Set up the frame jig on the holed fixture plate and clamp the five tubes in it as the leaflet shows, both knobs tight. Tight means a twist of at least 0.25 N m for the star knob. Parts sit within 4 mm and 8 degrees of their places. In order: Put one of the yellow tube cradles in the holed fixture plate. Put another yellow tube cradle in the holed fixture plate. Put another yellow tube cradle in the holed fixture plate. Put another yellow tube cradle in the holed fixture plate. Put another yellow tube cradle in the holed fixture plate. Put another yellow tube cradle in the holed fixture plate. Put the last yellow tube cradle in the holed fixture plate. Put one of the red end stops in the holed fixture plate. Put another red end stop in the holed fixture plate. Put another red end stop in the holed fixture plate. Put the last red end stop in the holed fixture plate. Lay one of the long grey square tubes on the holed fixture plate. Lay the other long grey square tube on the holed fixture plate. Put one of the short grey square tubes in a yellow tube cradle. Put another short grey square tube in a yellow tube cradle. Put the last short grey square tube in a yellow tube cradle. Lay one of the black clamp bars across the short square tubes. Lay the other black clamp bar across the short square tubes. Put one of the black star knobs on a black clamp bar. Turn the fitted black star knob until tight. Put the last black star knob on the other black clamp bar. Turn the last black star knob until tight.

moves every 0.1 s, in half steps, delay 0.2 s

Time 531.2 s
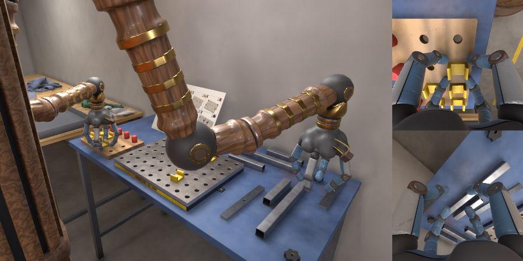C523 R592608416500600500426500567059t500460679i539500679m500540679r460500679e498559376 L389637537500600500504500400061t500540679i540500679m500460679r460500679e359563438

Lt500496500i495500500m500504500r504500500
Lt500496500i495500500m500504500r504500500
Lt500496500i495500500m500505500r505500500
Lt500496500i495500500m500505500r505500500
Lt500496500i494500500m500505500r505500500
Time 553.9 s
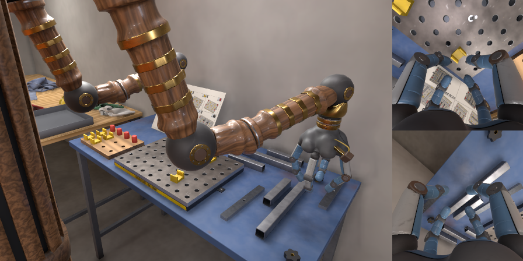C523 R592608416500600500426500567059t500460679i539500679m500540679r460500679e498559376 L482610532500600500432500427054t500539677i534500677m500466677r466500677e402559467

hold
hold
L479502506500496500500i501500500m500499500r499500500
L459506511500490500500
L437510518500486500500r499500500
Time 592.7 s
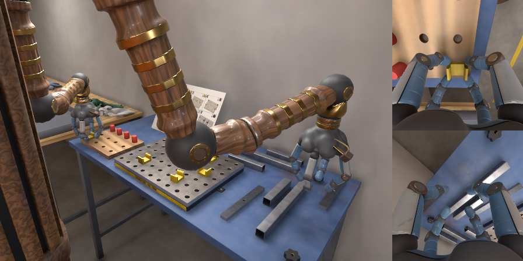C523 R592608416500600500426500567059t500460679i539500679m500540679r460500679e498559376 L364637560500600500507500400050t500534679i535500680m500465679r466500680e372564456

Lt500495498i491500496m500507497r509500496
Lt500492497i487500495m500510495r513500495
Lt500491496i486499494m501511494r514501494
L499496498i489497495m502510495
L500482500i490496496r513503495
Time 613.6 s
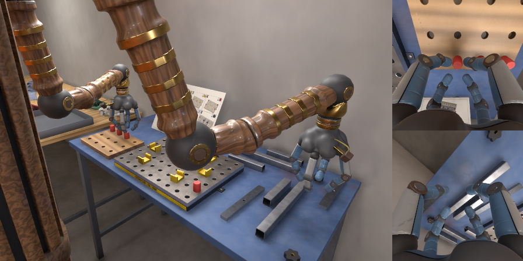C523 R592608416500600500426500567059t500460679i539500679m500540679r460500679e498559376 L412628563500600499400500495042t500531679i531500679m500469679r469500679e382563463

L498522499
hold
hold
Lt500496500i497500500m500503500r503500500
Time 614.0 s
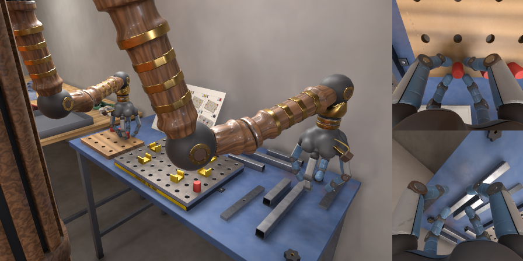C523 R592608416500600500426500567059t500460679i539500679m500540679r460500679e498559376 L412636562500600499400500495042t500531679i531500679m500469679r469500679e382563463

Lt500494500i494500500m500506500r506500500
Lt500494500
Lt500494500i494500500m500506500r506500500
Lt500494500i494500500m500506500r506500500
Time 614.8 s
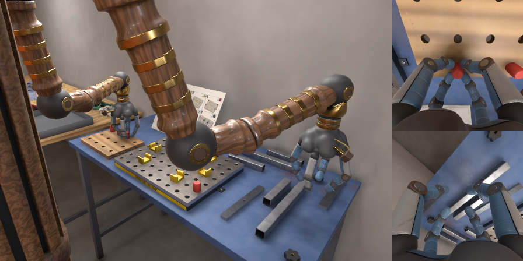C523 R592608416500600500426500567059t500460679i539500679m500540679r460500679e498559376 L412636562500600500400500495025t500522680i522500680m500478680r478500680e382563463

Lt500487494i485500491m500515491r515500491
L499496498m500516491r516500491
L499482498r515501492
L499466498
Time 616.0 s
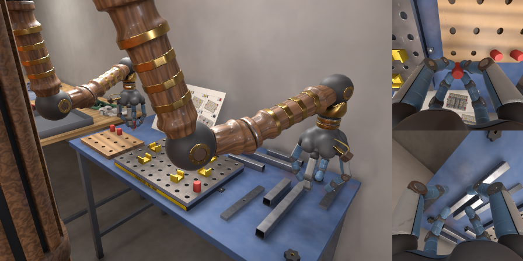C523 R592608416500600500426500567059t500460679i539500679m500540679r460500679e498559376 L426617553500600500400500495023t500521679i521500679m500479679r479500679e382564460

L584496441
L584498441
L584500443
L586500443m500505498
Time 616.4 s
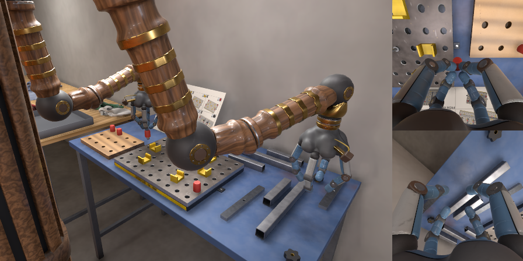C523 R592608416500600500426500567059t500460679i539500679m500540679r460500679e498559376 L446616540499600500400499495005t500513676i512500674m500488674r488500674e383564458

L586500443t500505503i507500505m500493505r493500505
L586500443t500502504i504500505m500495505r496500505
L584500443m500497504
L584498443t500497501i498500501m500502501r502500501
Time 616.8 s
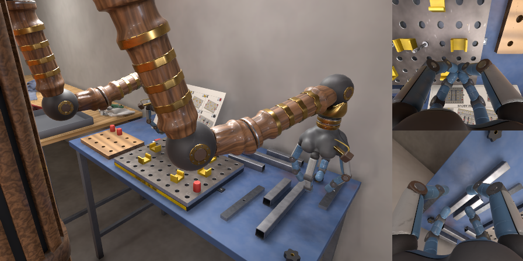C523 R592608416500600500426500567059t500460679i539500679m500540679r460500679e498559376 L465616528499600500400499495009t500514677i514500676m500486676r486500676e388563459

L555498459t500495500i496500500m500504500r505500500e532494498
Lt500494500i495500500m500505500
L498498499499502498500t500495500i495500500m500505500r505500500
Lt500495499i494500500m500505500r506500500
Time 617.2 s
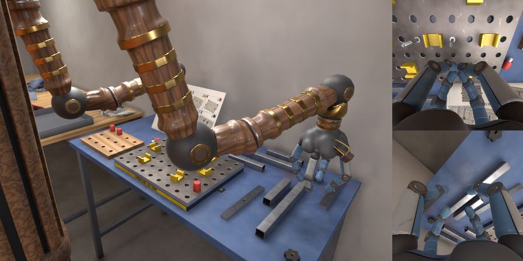C523 R592609416500600500426500567059t500460679i539500679m500540679r460500679e498559376 L481616517499600500400499495006t500512679i514500679m500486679r486500679e396562459

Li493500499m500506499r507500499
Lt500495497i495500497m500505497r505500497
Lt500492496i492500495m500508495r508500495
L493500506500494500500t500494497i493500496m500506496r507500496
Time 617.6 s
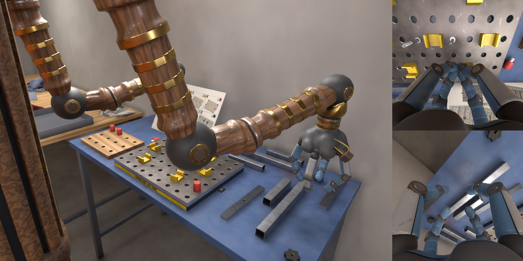C523 R592608416500600500426500567059t500460679i539500679m500540679r460500679e498559376 L480616518500600500400500496003t500510681i512500681m500488681r488500681e396562459

L484502519500484500500t500501498i499500497m500500498r501501497
L476504529500474500500t500510500i506501499m500494499r494501499
L472504536500468500500t500508498i508501499m500492499r492501499
L469504539500466500500t500508500
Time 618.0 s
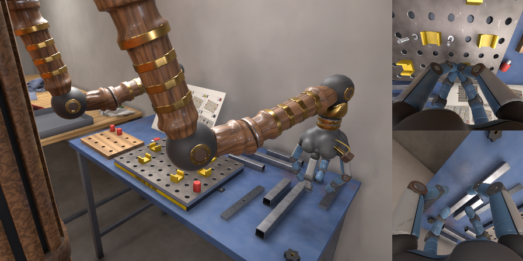C523 R592608416500600500426500567059t500460679i539500679m500540679r460500679e498559376 L479617520500600500401500487004t500511680i513500679m500488679r487500680e396562459

L469506539500466500500i504500500
L471506539502466499500r498500500
L471506540502466499500
L471506539500466500500
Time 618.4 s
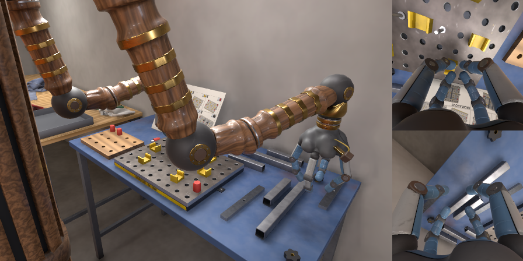C523 R592608416500600500426500567059t500460679i539500679m500540679r460500679e498559376 L473618529500600500407500462020t500520679i520500679m500481679r480500679e395562460

L471504539500466500500
L469504539502466499500
L471506539502466499500
L471506539500466500500
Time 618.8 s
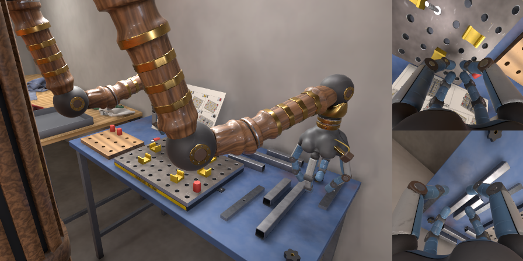C523 R592608416500600500426500567059t500460679i539500679m500540679r460500679e498559376 L467619538500600500421500439021t500520679i520500679m500480679r480500679e396561462

L471504539500466500500
L471504539500466500500
L471506539500466500500
L471506539502466499500
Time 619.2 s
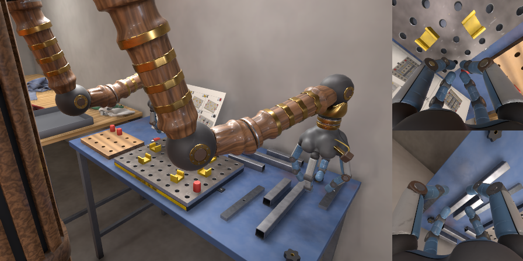C523 R592608416500600500426500567059t500460679i539500679m500540679r460500679e498559376 L460621548500600499443499418021t500520679i520500679m500480679r480500679e397561465

L471504539502466499500
L472504534502468499500
L475504531500472500500
L483502521500480500500
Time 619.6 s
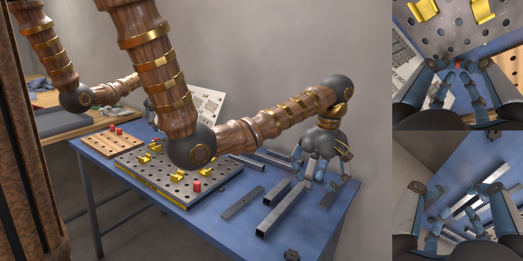C523 R592608416500600500426500567059t500460679i539500679m500540679r460500679e498559376 L455622556500600500463500407021t500520679i520500679m500480679r480500679e398560468

L492500508
hold
hold
hold
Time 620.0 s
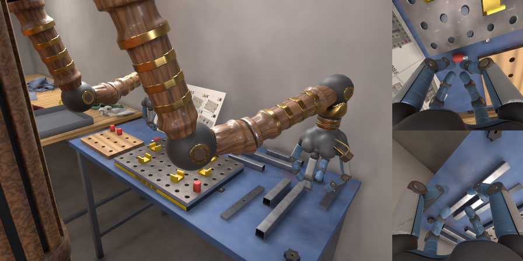C523 R592608416500600500426500567059t500460679i539500679m500540679r460500679e498559376 L452623559500600500475500403021t500520679i520500679m500480679r480500679e399559469

L498514501
L498528501
L496536501
L496538501502500499500
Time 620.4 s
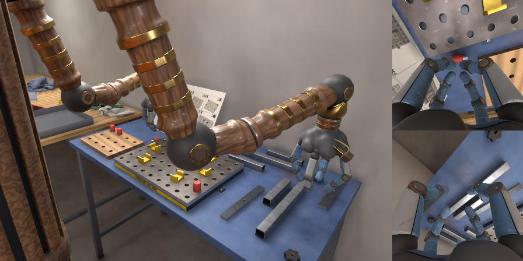C523 R592608416500600500426500567059t500460679i539500679m500540679r460500679e498559376 L452625559500600500474500403021t500520679i520500679m500480679r480500679e399559469

L498534501
L498528499
L498524499
L498520501500502500500
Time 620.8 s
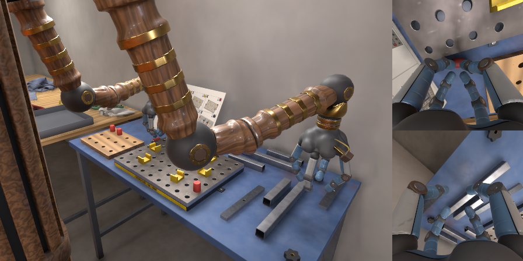C523 R592608416500600500426500567059t500460679i539500679m500540679r460500679e498559376 L452634560500600500474500403021t500520679i520500679m500480679r480500679e399560469

L497512503500510500500
L498502507502518499500
L496500509502524499500
L495500514500530500500
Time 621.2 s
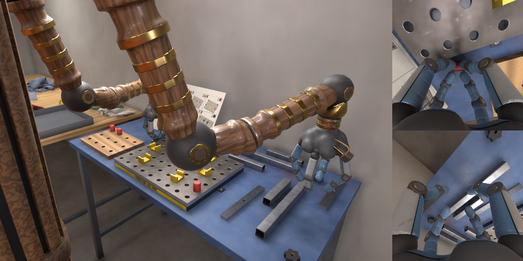C523 R592608416500600500426500567059t500460679i539500679m500540679r460500679e498559376 L452637560500600500469500405021t500521679i520500679m500480679r480500679e399559470

L496500516500534500500t500500499
L496500516500534500500
L498500515500534500500
L498500515499534498500t500499500
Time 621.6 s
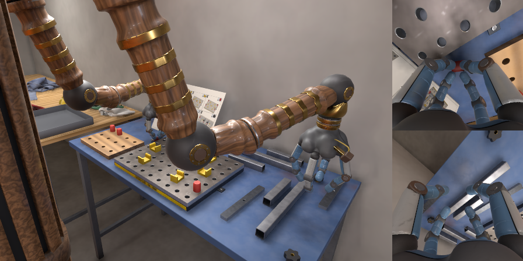C523 R592608416500600500426500567059t500460679i539500679m500540679r460500679e498559376 L451637563500600500448500415021t500521679i520500679m500480679r480500679e400559472

L495500514499536498500
L495500514502534499500
L499500513502530499500
L501500510500528500500t500501501
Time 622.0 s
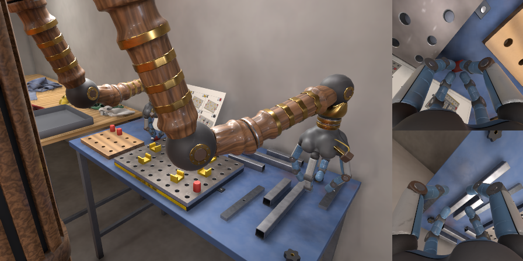C523 R592608416500600500426500567059t500460679i539500679m500540679r460500679e498559376 L451637567500600500427500432020t500519678i520500679m500480679r480500679e401558475

L500500506500520500500
L499502502502512499500
L498500501
L498498499t500501501
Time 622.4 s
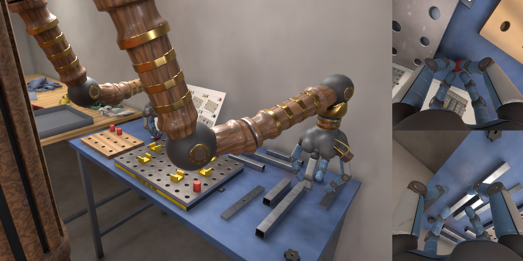C523 R592608416500600500426500567059t500460679i539500679m500540679r460500679e498559376 L451637569500600500415500447020t500520679i520500679m500480679r480500679e402557477

L499488498
L499476498500498500500t500504501i503500500m500497500r497500500
L499470498500486500500t500509500i509500500m500491500r492500500
L499472498500474500500t500513499i514500500m500486500r487500500
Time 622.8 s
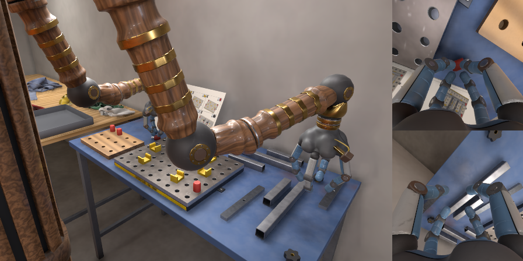C523 R592608416500600500426500567059t500460679i539500679m500540679r460500679e498559376 L451635569500600501415500448021t500521679i520500679m500480679r480500679e401557477

L499472498500468500500t500516499i517500500m500483500r483500500
L500472500499466498500
L500472500499466498500t500506500e517494502
L500472500500466500500
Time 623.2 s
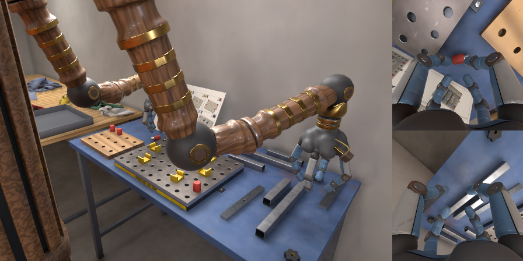C523 R592608416500600500426500567059t500460679i539500679m500540679r460500679e498559376 L452628568500600501429501429056t500538679i537500678m500463678r463500679e402557476

L501472498500466500500
L499474498498466501500
L499472498498466501500
L499472498500466500500
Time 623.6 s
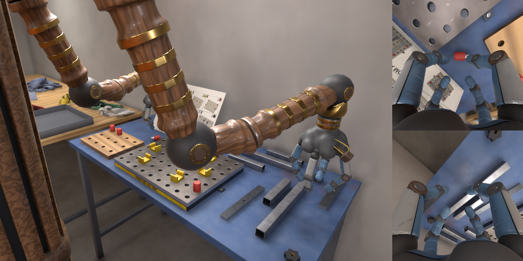C523 R592608416500600500426500567059t500460679i539500679m500540679r460500679e498559376 L452622568500600501451501413060t500540679i540500678m500461678r460500679e404557475

L500474500500466500500
L499476498500470500500
L499484498500482500500
hold
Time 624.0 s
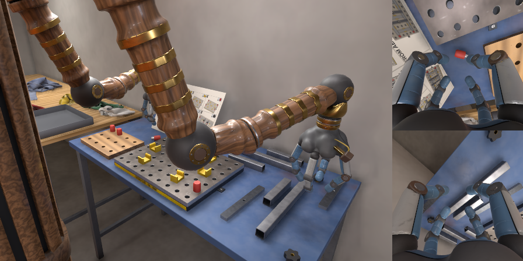C523 R592608416500600500426500567059t500460679i539500679m500540679r460500679e498559376 L453617568500600500472500404060t500540679i540500678m500461678r460500679e405556475

hold
hold
L494514500500490500500t500501500i501500500m500499500r499500500
L491532498500478500500
L489542497499470498500
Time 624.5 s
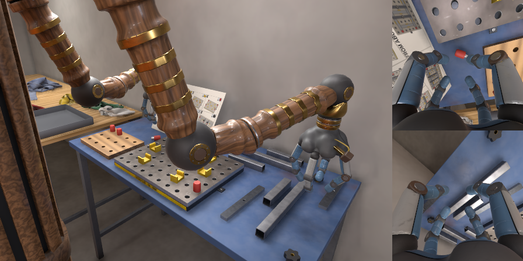C523 R592608416500600500426500567059t500460679i539500679m500540679r460500679e498559376 L453616568500600501478501402060t500540679i540500678m500461678r460500679e406556475

L488544495499466498500
L488546495500466500500
L486548495500466500500
L489544497500470500500
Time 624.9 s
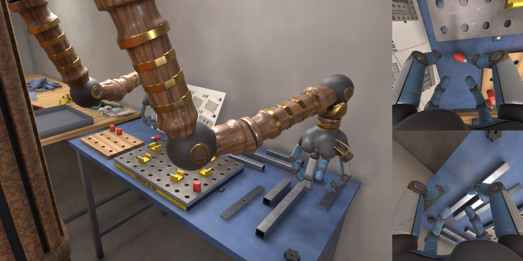C523 R592608416500600500426500567059t500460679i539500679m500540679r460500679e498559376 L451624568500600500499500400062t500541679i540500679m500460678r459500679e405557474

L491540498502478499500
L493536498501488498500
L495534497
L498528499
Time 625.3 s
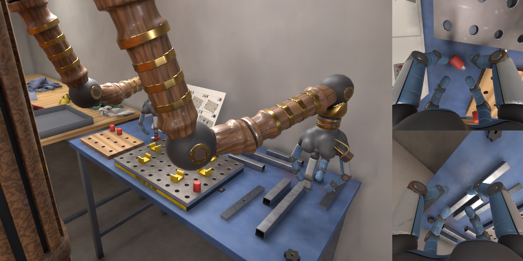C523 R592608416500600500426500567059t500460679i539500679m500540679r460500679e498559376 L449636567500600500522500402062t500541679i541500679m500460678r459500679e404557473

L499524498
L498514499
hold
hold
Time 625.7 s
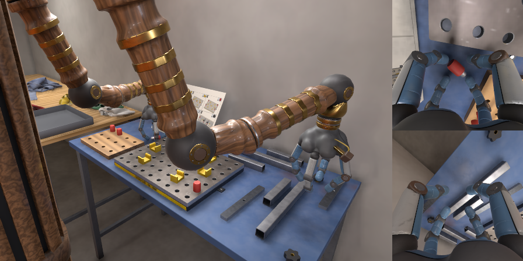C523 R592608416500600500426500567059t500460679i539500679m500540679r460500679e498559376 L449642567500600500523499403062t500541679i541500679m500460678r459500679e404557474

hold
Lt500497500i498500500m500502500r503500500
Lt500495500i496500500m500504500r505500500
Lt500495500
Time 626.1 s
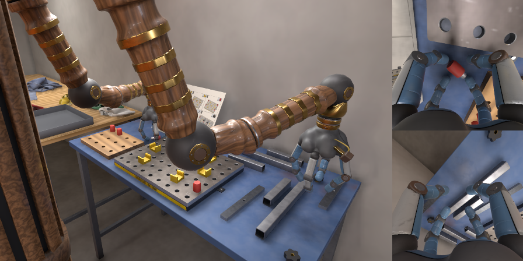C523 R592608416500600500426500567059t500460679i539500679m500540679r460500679e498559376 L449642567501600500523500403062t500541679i540500679m500460678r459500679e404557474

Lt500495500i496500500m500504500r505500500
Lt500495500i496500500m500504500r505500500
Lt500495500i496500500m500504500r505500500
Lt500495500i496500500m500504500r505500500
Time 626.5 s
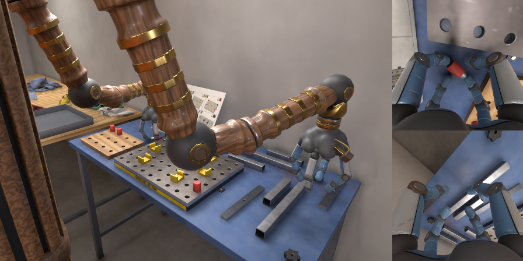C523 R592608416500600500426500567059t500460679i539500679m500540679r460500679e498559376 L449642567501600500523500403051t500534679i536500679m500464679r465500679e404557474

Lt500495500i495500500m500504500r505500500
Lt500495500i501500500m500504500r500500499
Lt500495500m500504500r500500499
Lt500495500i501500499m500504500
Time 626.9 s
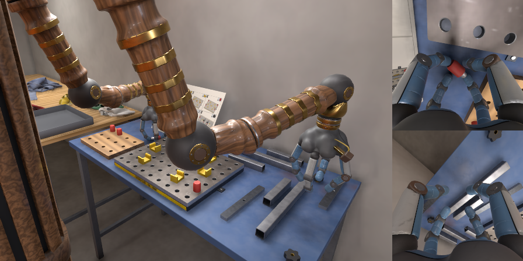C523 R592608416500600500426500567059t500460679i539500679m500540679r460500679e498559376 L449642567501600500523500403040t500528679i534500679m500469679r468500680e404557474

Lt500495500m500505500
Lt500501500m500505500
Lt500502500m500505500
Lm500505500
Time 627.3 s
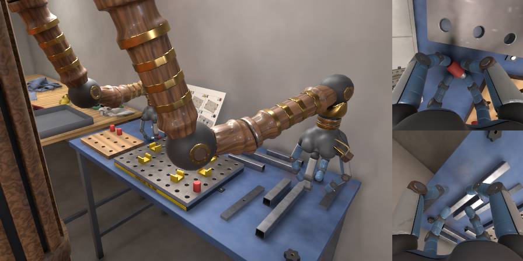C523 R592608416500600500426500567059t500460679i539500679m500540679r460500679e498559376 L449642567501600500523500403029t500522679i535500679m500474679r467500679e404557474

Lm500505500
Lm500505500
Lt500497499i496500499m500504498r504500499
Lt500493497i492500497m500507495r509500496
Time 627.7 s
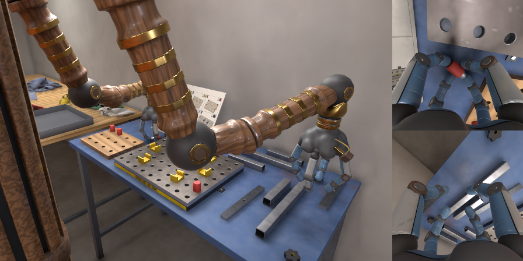C523 R592608416500600500426500567059t500460679i539500679m500540679r460500679e498559376 L449642567501600500523500403027t500525679i535500679m500478679r467500679e404557474

Lt500491496i488500495m500510493r512500495
hold
L498496501500504500500
L499496502500512500500
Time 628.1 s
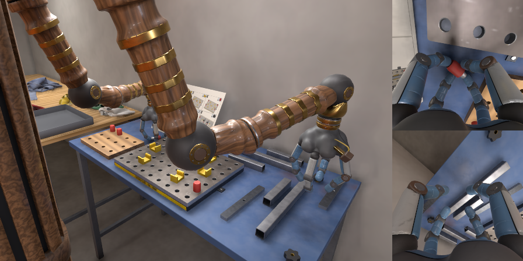C523 R592608416500600500426500567059t500460679i539500679m500540679r460500679e498559376 L449642567501600500523500403023t500523679i533500678m500480678r469500678e404557474

L499496502500522500500m500509496
L497494503500528500500
L497496503500532500500
L497498505500534500500
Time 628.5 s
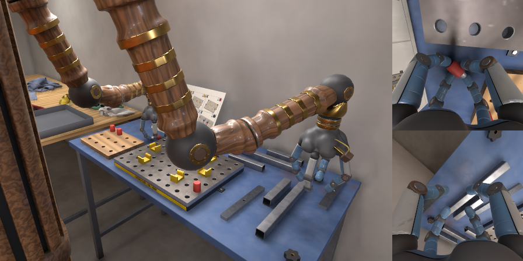C523 R592608416500600500426500567059t500460679i539500679m500540679r460500679e498559376 L449642567500600500510500401023t500523679i533500678m500480678r469500678e404557474

L497498505500534500500
L497498503500530500500
L497500503500520500500
L496502501502510499500t500495497i492500497m500507497r508500497
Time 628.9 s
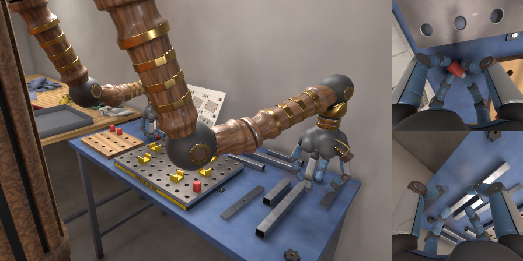C523 R592608416500600500426500567059t500460679i539500679m500540679r460500679e498559376 L449642569500600500485500401023t500523678i533500678m500480678r469500678e403557476

L498500499502504499500t500498499i497500499m500502499r503500499
Lt500501500i501500500m500499500r499500500
Lt500501500i501500500m500499500r499500500
Lt500502500i502500500m500498500r498500500
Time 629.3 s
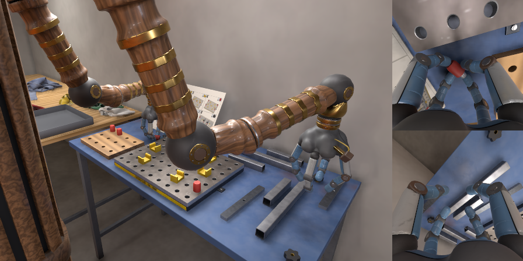C523 R592608416500600500426500567059t500460679i539500679m500540679r460500679e498559376 L449642569500600500477500403024t500523678i534500678m500479678r469500678e403557476

Lt500503500i502500500m500498500r498500500
Lt500507500i506500500m500493500r494500500
Lt500514500i511500500m500484500r489500500
Lt500513500i511500500m500484500r490500500
Li506500500m500488500r494500500
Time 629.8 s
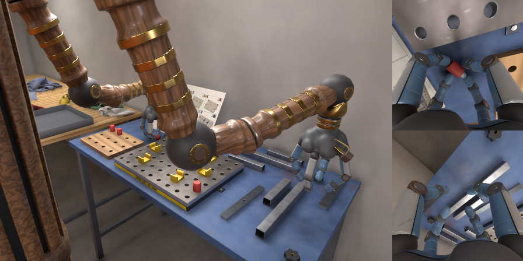C523 R592608416500600500426500567059t500460679i539500679m500540679r460500679e498559376 L449642569500600500477500403036t500529679i539500678m500474678r464500679e403557476

Li501500500r499500500
Li498500500r502500500
L498496501i496500500r503500500
L498486501i495500500
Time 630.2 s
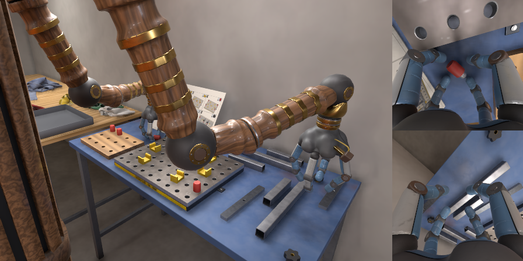C523 R592608416500600500426500567059t500460679i539500679m500540679r460500679e498559376 L449642569500600500477500403061t500540679i546500678m500460678r457500679e403557476

L498474499
L498466499
L498462499
L502452499
